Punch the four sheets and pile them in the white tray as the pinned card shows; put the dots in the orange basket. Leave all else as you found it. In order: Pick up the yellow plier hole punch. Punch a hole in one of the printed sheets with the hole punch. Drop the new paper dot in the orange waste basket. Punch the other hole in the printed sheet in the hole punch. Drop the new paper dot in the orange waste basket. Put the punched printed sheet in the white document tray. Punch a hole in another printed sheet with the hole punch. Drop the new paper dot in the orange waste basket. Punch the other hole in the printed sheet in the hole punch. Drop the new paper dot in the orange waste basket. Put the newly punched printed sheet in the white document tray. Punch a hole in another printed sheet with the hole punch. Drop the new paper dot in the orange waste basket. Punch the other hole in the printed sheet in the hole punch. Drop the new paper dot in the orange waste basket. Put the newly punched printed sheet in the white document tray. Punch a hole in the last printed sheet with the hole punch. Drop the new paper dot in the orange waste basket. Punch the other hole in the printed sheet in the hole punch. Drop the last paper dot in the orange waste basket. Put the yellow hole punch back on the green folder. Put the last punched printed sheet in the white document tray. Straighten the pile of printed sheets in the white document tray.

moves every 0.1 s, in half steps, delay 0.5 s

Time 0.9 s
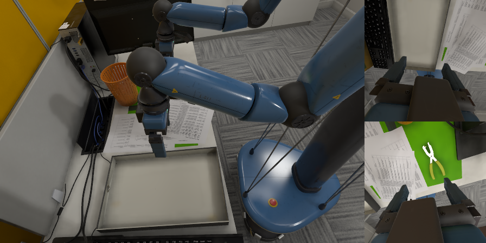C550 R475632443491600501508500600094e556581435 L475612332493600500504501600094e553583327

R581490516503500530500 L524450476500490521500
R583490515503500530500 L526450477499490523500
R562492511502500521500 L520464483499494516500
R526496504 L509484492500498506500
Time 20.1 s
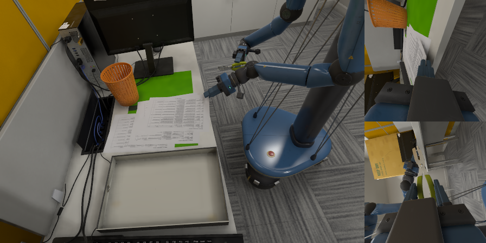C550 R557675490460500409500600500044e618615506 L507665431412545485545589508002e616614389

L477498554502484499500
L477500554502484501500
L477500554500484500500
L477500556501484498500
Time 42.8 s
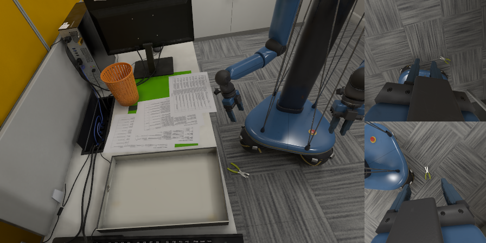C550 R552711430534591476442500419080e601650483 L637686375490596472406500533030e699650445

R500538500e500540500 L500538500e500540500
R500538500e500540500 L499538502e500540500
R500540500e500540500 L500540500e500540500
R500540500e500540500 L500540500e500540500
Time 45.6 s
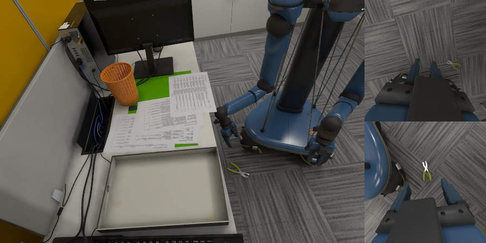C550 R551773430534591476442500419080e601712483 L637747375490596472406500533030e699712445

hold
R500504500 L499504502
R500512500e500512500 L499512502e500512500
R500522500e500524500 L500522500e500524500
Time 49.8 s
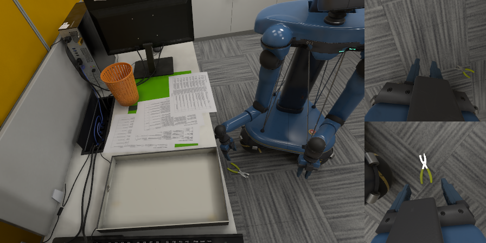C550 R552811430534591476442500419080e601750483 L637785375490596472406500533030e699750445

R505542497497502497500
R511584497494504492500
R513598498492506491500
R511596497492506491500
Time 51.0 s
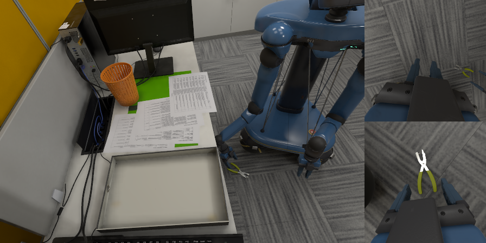C550 R556843429541585467437500422080e591750478 L637785375490596472406500533030e699750445

R500500500
hold
R498500499
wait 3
R511520493
R519542485
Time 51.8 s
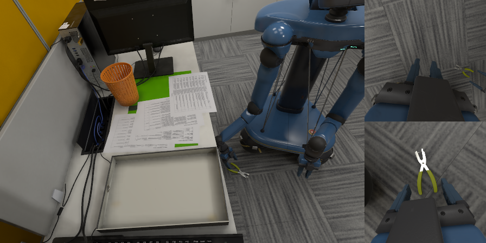C550 R555843429541585467437500422080e591750478 L637785375490596472406500533030e699750445

R519544485
R514538488
R511532491
R506526495
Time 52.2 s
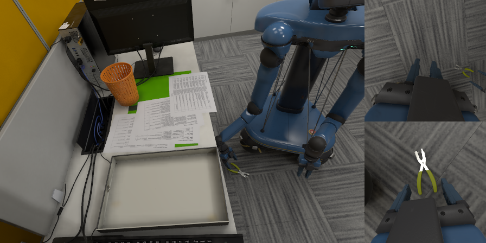C550 R556845429541585467437500422080e590750478 L637785375490596472406500533030e699750445

R502514499
hold
R500500500
hold
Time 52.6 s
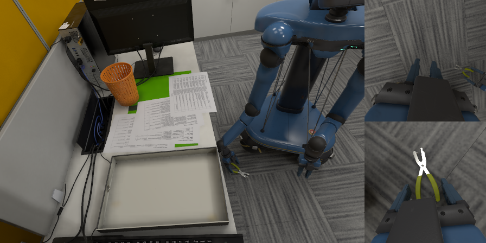C550 R559854426541585467437500422080e586749475 L637785375490596472406500533030e699750445

R500500500500498500479
hold
hold
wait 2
R500498500500500500497
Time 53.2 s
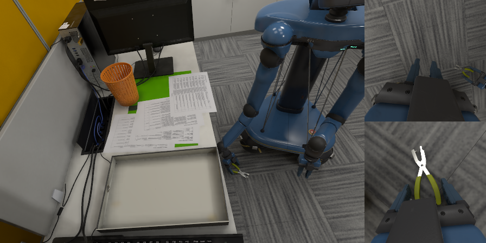C550 R560856426541585467437500422080e583748473 L637785375490596472406500533030e699750445

hold
R500500500
hold
hold
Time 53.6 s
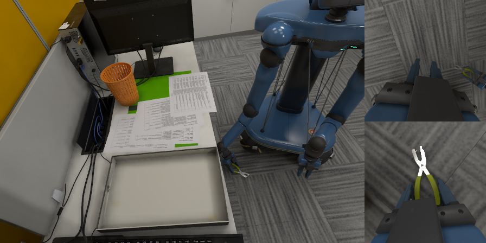C550 R560856426541585467438500422060e583748473 L637785375490596472406500533030e699750445

R500498500500500500490
R500498500500500500490
R500500500500500500490
R500500500500500500490
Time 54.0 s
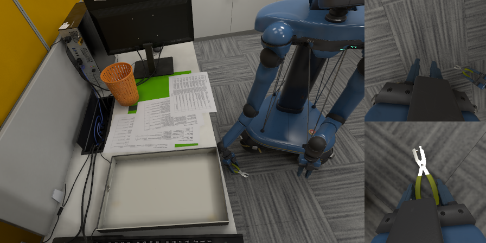C550 R560856426541585467438500422058e583748473 L637785375490596472406500533030e699750445

R500500500500502500490
R500500500500502500490
R500498500500500500490
R500494500
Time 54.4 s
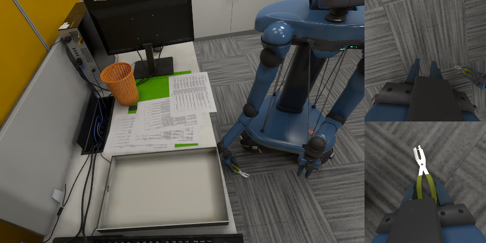C550 R560856426541585467438500422045e583748473 L637785375490596472406500533030e699750445

R500492500
R500494500
hold
hold
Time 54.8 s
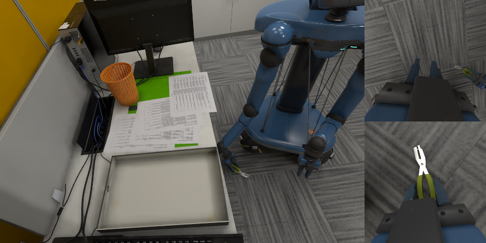C550 R560856426541585467437500422045e583748473 L637785375490596472406500533030e699750445

R498498499
hold
hold
hold
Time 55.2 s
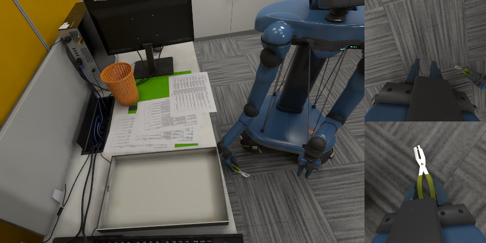C550 R560855426541585467438500422044e584749474 L637785375490596472406500533030e699750445

R500498500500500500515
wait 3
R500500500
R500500500500500500497
hold
hold
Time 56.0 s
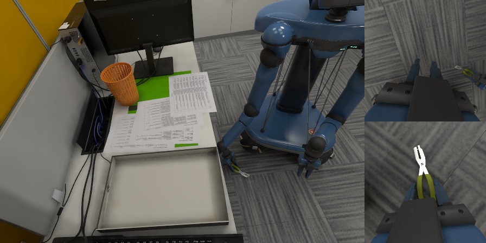C550 R560855426541585467438500422051e585749474 L637785375490596472406500533030e699750445

R500500500500500500496
R500500500500500500508
R500498500
hold
hold
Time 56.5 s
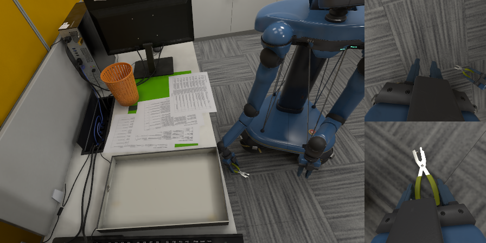C550 R560855426541585467438500422060e584749474 L637785375490596472406500533030e699750445

hold
hold
hold
R500506500
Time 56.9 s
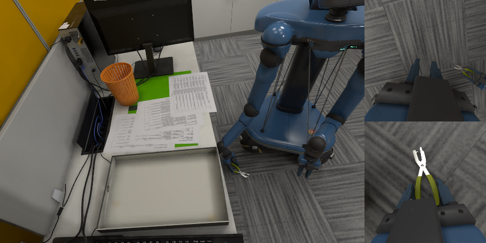C550 R560855426541585467438500422059e584749474 L637785375490596472406500533030e699750445

R500510500
R500506500
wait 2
R500500500500500500490
R500500500500500500490
R500500500500500500490
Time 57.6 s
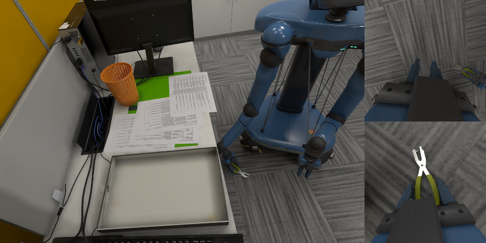C550 R560856426541585467438500422059e583748473 L637785375490596472406500533030e699750445

hold
R500500500500500500490
R500500500500500500490
R500500500500500500490
R500500500500500500490
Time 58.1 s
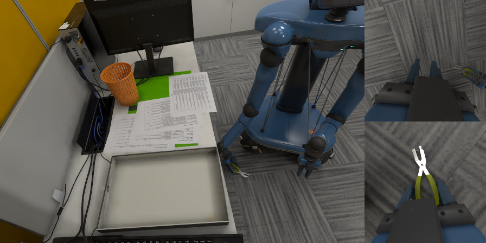C550 R560856425541585467438500422052e583748473 L637785375490596472406500533030e699750445

R500500500500500500490
hold
R499488502
R497462503
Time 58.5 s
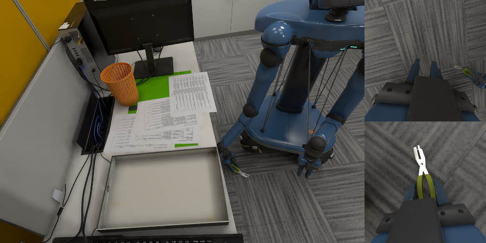C550 R560856425541585467438500422045e583748473 L637785375490596472406500533030e699750445

R495438503500502500500
R493424504503504503500
R492416506505506506500
R491408508508508507500
R489404507510510509500
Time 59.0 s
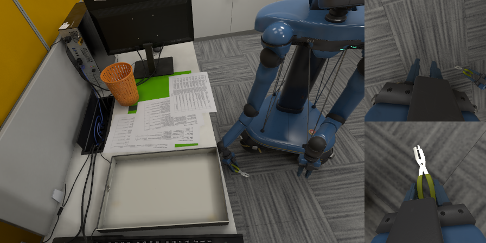C550 R560854426541585467438500422044e584749473 L637785375490596472406500533030e699750445

R489402507510510509500
R492424506506508506500
R498466501503504503500
R500494500
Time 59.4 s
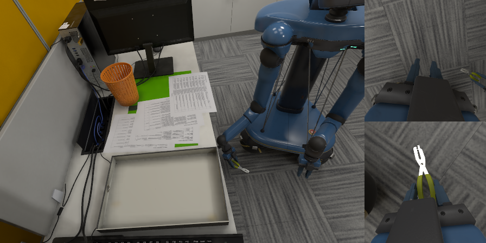C550 R558837427537587468435500424044e597750481 L637785375490596472406500533030e699750445

R500500500
hold
R500498500 L500498500
R500494500e500494500 L500494500e500494500
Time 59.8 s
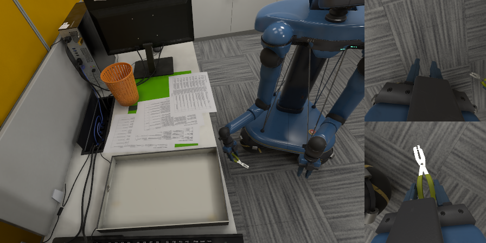C550 R556819428529591471430500429044e605750486 L637785375490596472406500533030e699750445

R500486500e500486500 L500488500e500486500
R500480500e500478500 L500480500e500478500
R500474500e500474500 L500474500e500474500
R500468500e500468500 L500470500e500468500
R500462500e500462500 L500464500e500462500
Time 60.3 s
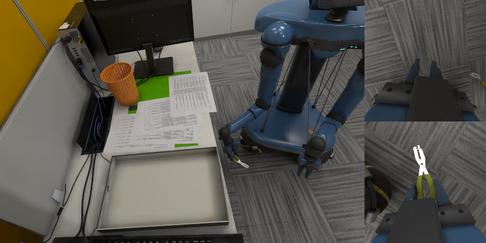C550 R556819428529591472430500429044e606750486 L637785375490596472406500533030e699750445

R500458500e500458500 L500458500e500458500
R500452500e502458501 L500452500e498458499
R500446500e502460501 L500446500e497460497
R500452500e502460501 L500452500e499460498
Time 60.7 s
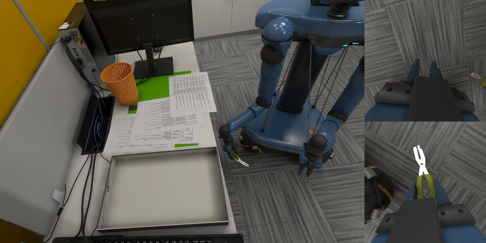C550 R556814428529591472430500429044e606745486 L637780375490596472406500533030e699746445

R500458500e500460500 L500458500e500460500
R500460500e500460500 L500460500e500460500
R500460500e500460500 L500460500e500460500
R500462500e500460500 L500462500e500460500
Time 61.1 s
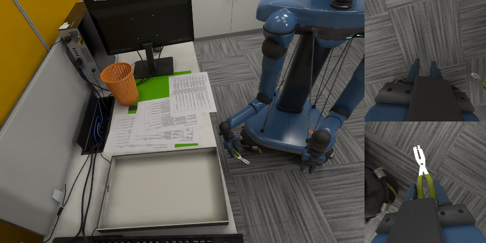C550 R556802428529591472430500429044e606734486 L637768375490596472406500533030e699735444

R500460500e500460500 L500462500e500460500
R498458499e500460500 L500458500e500460500
R500460500e500460500 L500460500e500460500
R500462500e500460500 L500462500e500460500
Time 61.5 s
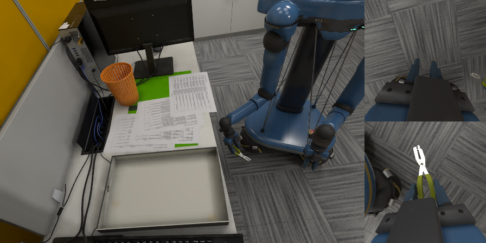C550 R556794428529591472430500429044e606728486 L637760375490596472406500533030e698728444

R500458500e500460500 L500460500e500460500
R500458500e500460500 L500458500e500460500
R500460500e500460500 L500460500e500460500
R500462500e500460500 L500462500e500460500
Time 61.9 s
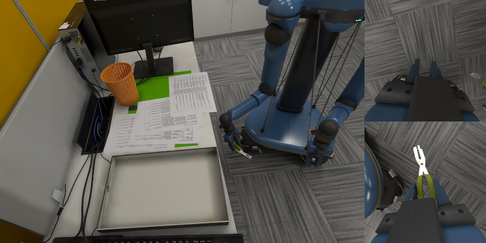C550 R556785428529591472430500429044e606719486 L637751375490596472406500533030e698719444

R500458500e500460500 L500458500e500460500
R500456500e500460500 L500458500e500460500
R500458500e500460500 L500460500e500460500
R500462500e500460500 L500462500e500460500
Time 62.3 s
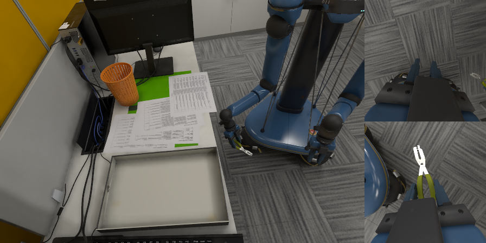C550 R556777428529591472430500429044e606710486 L637743375490596472406500533030e698710444

R500462500e500460500 L500462500e500460500
R500458500e500460500 L500458500e500460500
R500458500e500460500 L500458500e500460500
R500460500e500460500 L500460500e500460500
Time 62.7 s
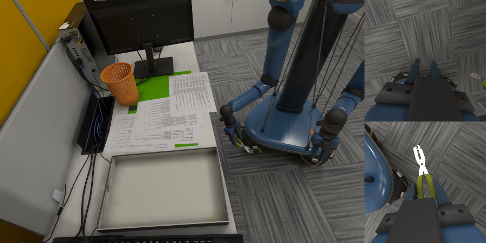C550 R556767428529591472430500429044e606701486 L637734375490596472406500533030e698701444

R500458500e500460500 L500460500e500460500
R500460500e500460500 L500460500e500460500
R500460500e500460500 L500458500e500460500
R500460500e500460500 L500462500e502460501
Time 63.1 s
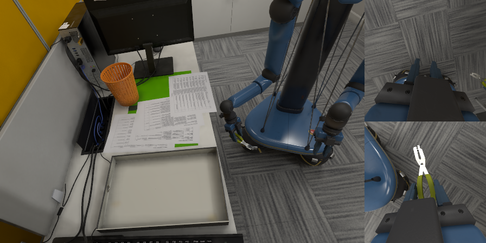C550 R556759428529591472430500429044e606692486 L637725375490596472406500533030e698692444

R500460500e500460500 L500462500e502460501
R500458500e502460501 L502458501e500460500
R500458500e502460501 L500458500e500460500
R500460500e500460500 L500460500e500460500
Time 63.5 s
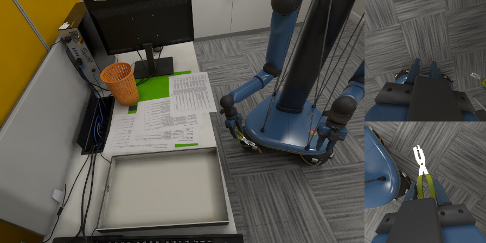C550 R556750428529591472430500429044e606683486 L637716375490596472406500533030e698683444

R500460500e500460500 L500460500e500460500
R500458500e500460500 L500458500e500460500
R500460500e500460500 L500460500e500460500
R500460500e500460500 L500460500e500460500
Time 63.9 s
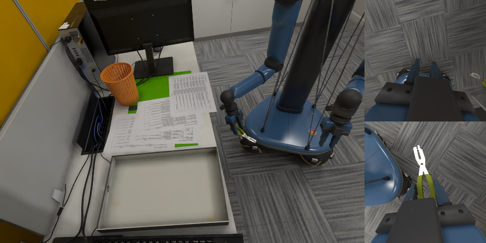C550 R556741428529591472430500429044e606674486 L637707375490596472406500533030e699674444

R500458500e500460500 L500460500e500460500
R500460500e500460500 L500462500e500460500
R500466500e500460500 L500466500e501460502
R500472500e498460499 L500472500e503460503
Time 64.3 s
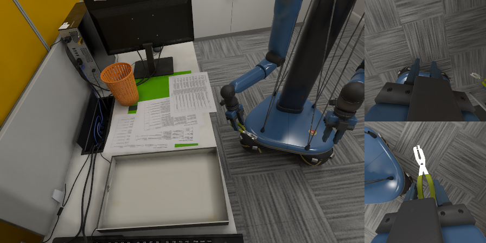C550 R556732428529591472430500429044e606665486 L637698375490596472406500533030e698665444

R500478500e500470500 L500478500e501470502
R501486502e502484501 L502486501e502484501
R500490500 L502492501
R500494500
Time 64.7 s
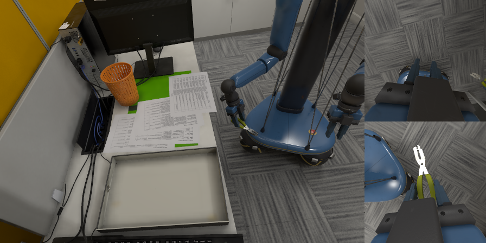C550 R556723428529591472430500429044e606654486 L637689375490596472406500533030e699654444

hold
hold
R500496500 L500496500
R500486500e500486500 L500486500e500486500
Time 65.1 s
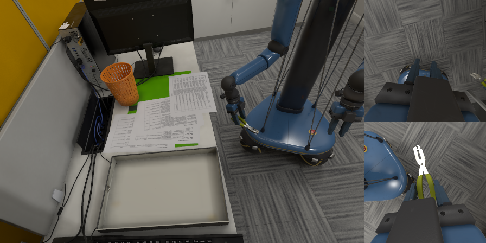C550 R556720428529591472430500429044e605650486 L637686375490596472406500533030e699650445

R500472500e500470500 L500472500e500470500
R500460500e500460500 L499460502e500460500
R500450500e502458501 L499452502e498458499
R500444500e504458501 L500446500e497458497
R500452500e502460501 L500452500e499460498
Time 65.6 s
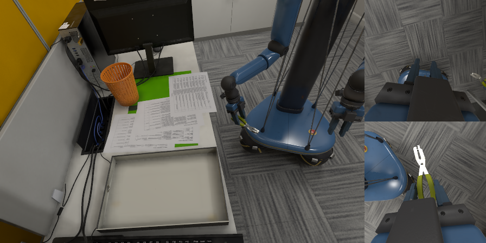C550 R556719428529591472430500429044e606650486 L637685375490596472406500533030e699650445

R500460500e500460500 L500458500e500460500
R500460500e500460500 L500460500e500460500
R500458500e500460500 L500460500e500460500
R500460500e500460500 L500462500e500460500
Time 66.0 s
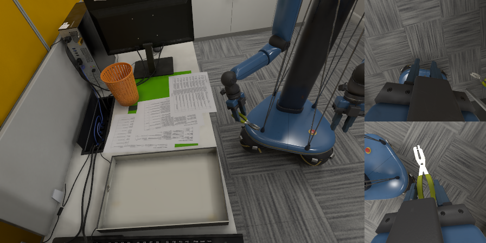C550 R556711428529591472430500429044e606642486 L637677375490596472406500533030e699642445

R500460500e500460500 L500460500e500460500
R500460500e500460500 L500460500e500460500
R500458500e500460500 L500460500e500460500
R500460500e500460500 L500460500e500460500
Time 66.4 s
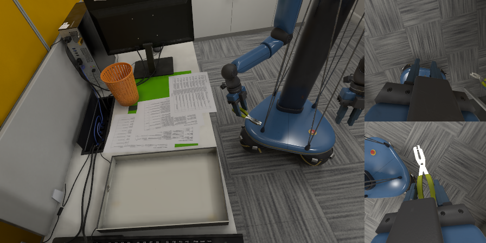C550 R556701428529591472430500429044e606633486 L637667375490596472406500533030e698633444

R500466500e500460500 L500466500e502460501
R500478500e498464499 L500478500e503464503
R500490500
L502498501
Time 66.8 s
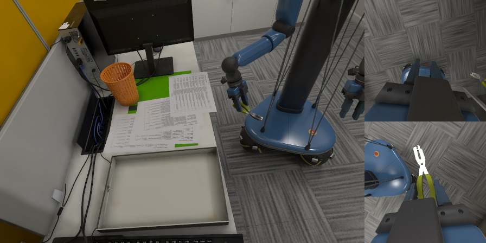C550 R556692428529591472430500429044e606624486 L637658375490596472406500533030e698624444

hold
hold
hold
hold
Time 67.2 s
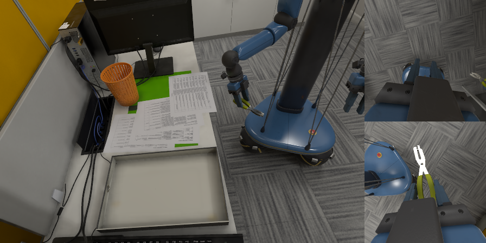C550 R556685428529591472430500429044e605615486 L637651375490596472406500533030e699616445

B501500496
B503501489
B504502481
B506503473
B508503466
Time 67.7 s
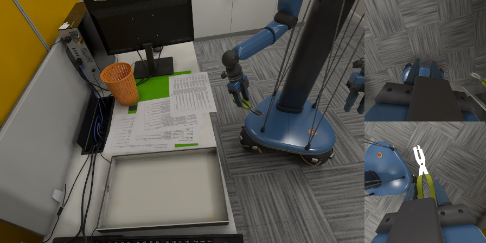C550 R556685428529591472430500429044e605615486 L637651375490596472406500533030e699615445

B509503460
B510504454
B512504448
B513505442
